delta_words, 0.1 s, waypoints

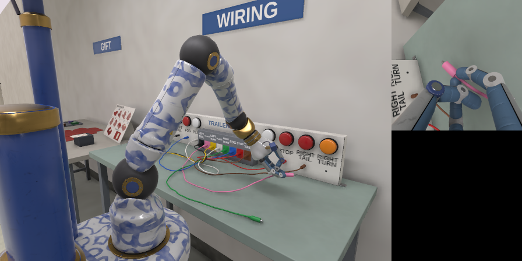R 303 333 781, 65 74 -17, -72 67 18, 13, tips 0 26 111, 9 2 145, -8 2 144. Base. Camera 426, 0 22 98, 100 1 0

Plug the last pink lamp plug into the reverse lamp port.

R left 11 away 62 ccw 14 close 3t500500500i486500493m515497491 B500500500
